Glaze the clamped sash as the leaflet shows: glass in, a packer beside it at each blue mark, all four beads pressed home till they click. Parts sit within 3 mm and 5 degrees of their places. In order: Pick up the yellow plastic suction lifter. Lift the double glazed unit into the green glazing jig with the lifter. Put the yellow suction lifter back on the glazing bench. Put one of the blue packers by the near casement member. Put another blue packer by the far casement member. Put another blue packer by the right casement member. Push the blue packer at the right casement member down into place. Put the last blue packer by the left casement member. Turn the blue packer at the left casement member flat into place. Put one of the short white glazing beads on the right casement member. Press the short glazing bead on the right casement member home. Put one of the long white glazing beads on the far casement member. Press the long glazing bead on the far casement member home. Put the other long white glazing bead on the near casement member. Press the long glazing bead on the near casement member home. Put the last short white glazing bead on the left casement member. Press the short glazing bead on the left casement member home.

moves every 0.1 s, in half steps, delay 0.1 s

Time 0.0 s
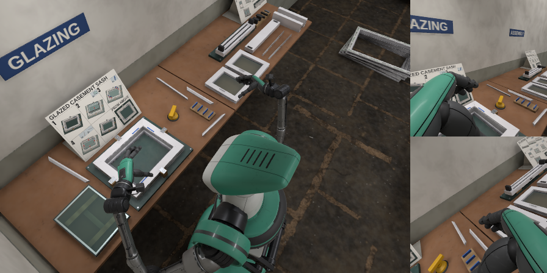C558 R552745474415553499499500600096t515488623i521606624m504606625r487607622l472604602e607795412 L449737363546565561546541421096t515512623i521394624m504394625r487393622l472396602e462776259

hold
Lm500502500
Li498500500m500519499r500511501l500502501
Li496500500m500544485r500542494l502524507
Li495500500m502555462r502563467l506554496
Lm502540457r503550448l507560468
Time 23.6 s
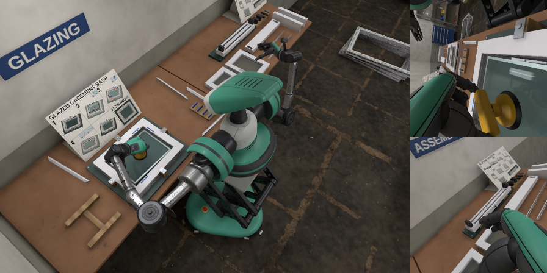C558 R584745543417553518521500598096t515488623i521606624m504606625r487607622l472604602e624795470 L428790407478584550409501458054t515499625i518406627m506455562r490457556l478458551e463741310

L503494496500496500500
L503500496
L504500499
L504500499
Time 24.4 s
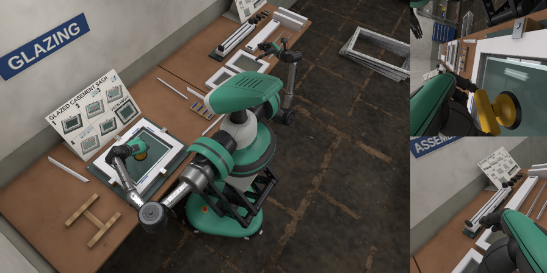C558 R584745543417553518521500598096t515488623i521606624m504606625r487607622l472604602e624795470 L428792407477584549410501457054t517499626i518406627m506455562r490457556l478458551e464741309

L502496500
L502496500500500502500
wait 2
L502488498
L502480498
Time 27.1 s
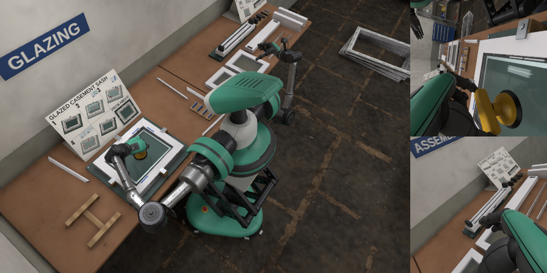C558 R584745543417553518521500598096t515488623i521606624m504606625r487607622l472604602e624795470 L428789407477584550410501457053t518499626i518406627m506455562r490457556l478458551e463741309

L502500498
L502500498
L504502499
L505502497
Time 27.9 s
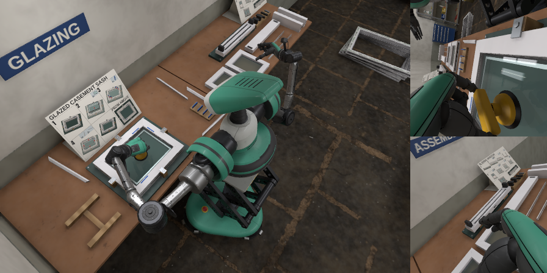C558 R584745543417553518521500598096t515488623i521606624m504606625r487607622l472604602e624795470 L428792407478584550410501457053t517498626i517406627m506455562r490457556l478458551e463741310

L502478498
L500474500
L502476498
L502484498
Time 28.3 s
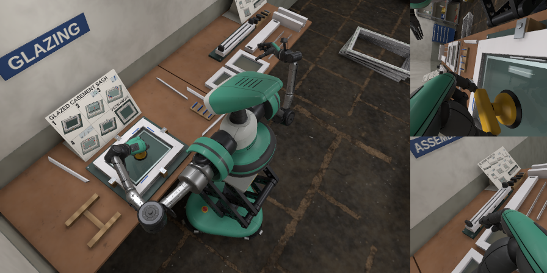C558 R584745543417553518521500598096t515488623i521606624m504606625r487607622l472604602e624795470 L428790407478584550410501457053t517498626i518406627m506455562r490457556l478458551e463741309

L502492498
L500498498
L502502498500498500500
L502502498
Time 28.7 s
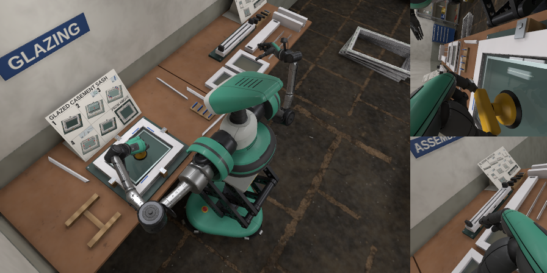C558 R584745543417553518521500598096t515488623i521606624m504606625r487607622l472604602e624795470 L428790407478584550410501457053t517498626i518406627m506455562r490457556l478458551e463741309

L504500499
L502500498
L502502498
hold
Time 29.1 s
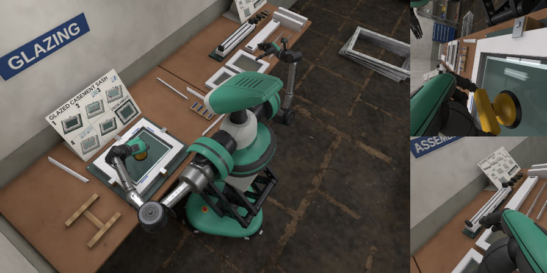C558 R584745543417553518521500598096t515488623i521606624m504606625r487607622l472604602e624795470 L428792407477584550410501457053t517498626i518406627m506455562r490457556l478458551e463741309

hold
L502488500
L502480498
L502474498
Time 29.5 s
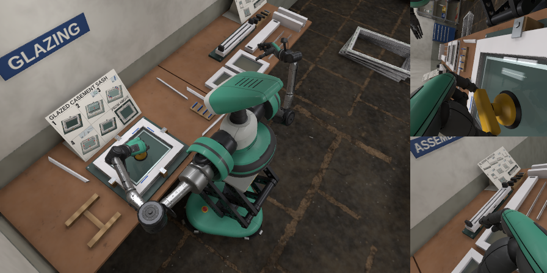C558 R584745543417553518521500598096t515488623i521606624m504606625r487607622l472604602e624795470 L428792407478584550410502457053t517498626i518406627m506455562r490457556l478458551e463741309

L502474498
L504484499
L504494501
L502500498
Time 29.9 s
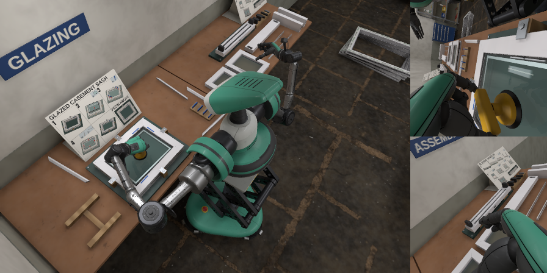C558 R584745543417553518521500598096t515488623i521606624m504606625r487607622l472604602e624795470 L428789407477584550410501457053t517498626i518406627m506455562r490457556l478458551e463741309

L502502498
L502502498
L502500498
L502500498
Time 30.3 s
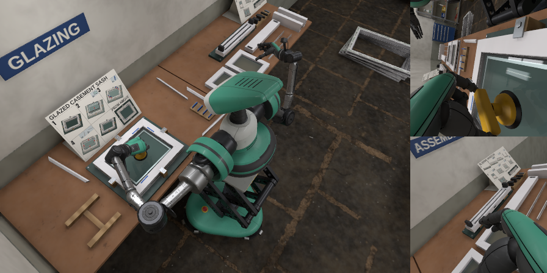C558 R584745543417553518521500598096t515488623i521606624m504606625r487607622l472604602e624795470 L428792407477584550410501457053t517498626i518406627m506455562r490457556l478458551e463741309

L502502498
hold
hold
hold
L504502501496500509500t500457495i501540498
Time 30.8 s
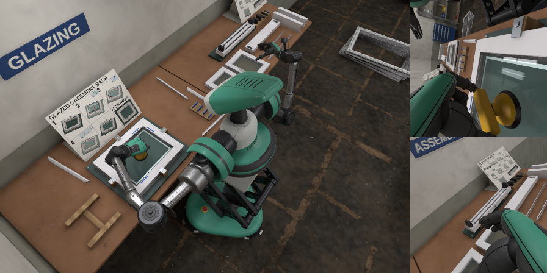C558 R584745543417553518521500598096t515488623i521606624m504606625r487607622l472604602e624795470 L428792407478584550410502457053t517498626i517406627m506455562r490457556l478458551e463741309

L506506501493500515500
L508506502490500518500
L507506503488500520500
hold
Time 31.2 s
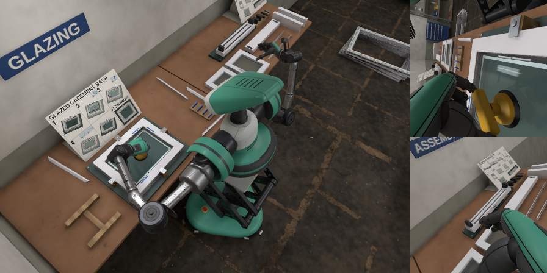C558 R584745543417553518521500598096t515488623i521606624m504606625r487607622l472604602e624795470 L429792407472583548410494457053t516498626i515406627m506455562r490457556l478458551e464740309

L502508502494498509500
L500508500
hold
Lt499457495
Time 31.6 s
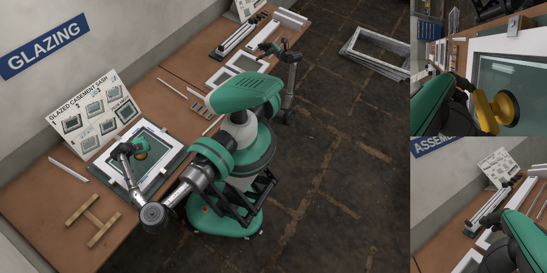C558 R584745543417553518521500598096t515488623i521606624m504606625r487607622l472604602e624795470 L429792408468583546410489458053t516498626i514405626m506455562r490457556l478458551e464740309

L500508500493498513500
L504508503490498518500
L504508503490498522500
L504508503490498520500
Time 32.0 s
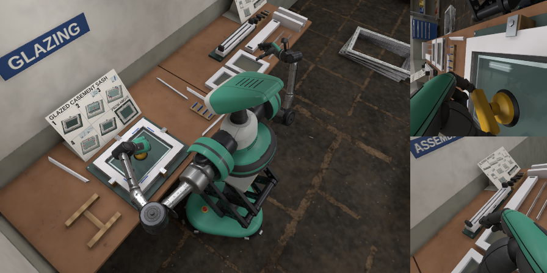C558 R584745543417553518521500598096t515488623i521606624m504606625r487607622l472604602e624795470 L430792408464582544411483458053t516498626i514405626m506455562r490457556l478458551e465740308

L500508500491498517500
hold
L493512497
L493512497497498506500
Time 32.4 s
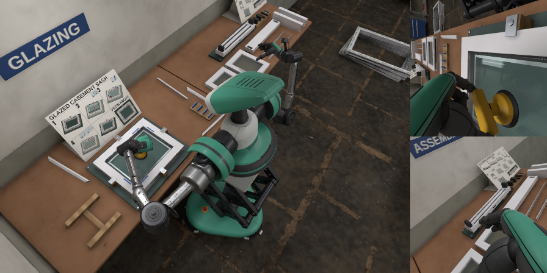C558 R585745543417553518521500598096t515488623i521606624m504606625r487607622l472604602e624795470 L431791408458581541412476459053t514498626i514405626m506455562r490457556l478458551e465740308

hold
hold
L493494497
L494474501497498504500
